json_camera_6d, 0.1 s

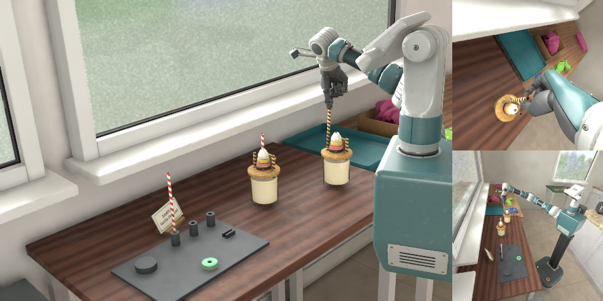R 335 -149 1795, 6 99 15, 41 -16 90, 1, tips 15 34 124, 16 56 125, 6 44 72, -10 41 64, -21 39 58. Base. Camera 816, -6 -93 -37
{"arm": {"position": [0.335, -0.149, 1.795], "rotation": [-0.908, -0.012, 0.418, 0.414, -0.158, 0.896], "gripper": 0.001, "thumb": [0.015, 0.034, 0.124], "index": [0.016, 0.056, 0.125], "middle": [0.006, 0.044, 0.072], "ring": [-0.010, 0.041, 0.064], "little": [-0.021, 0.039, 0.058]}, "base": [0.000, 0.000, 0.000]}

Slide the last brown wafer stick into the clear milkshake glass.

{"arm": {"position": [0.335, -0.142, 1.796], "rotation": [-0.908, -0.013, 0.418, 0.415, -0.155, 0.896], "gripper": 0.000, "thumb": [0.015, 0.036, 0.124], "index": [0.016, 0.054, 0.125], "middle": [0.006, 0.044, 0.072], "ring": [-0.010, 0.041, 0.064], "little": [-0.021, 0.039, 0.059]}, "base": [0.000, 0.000, 0.000]}
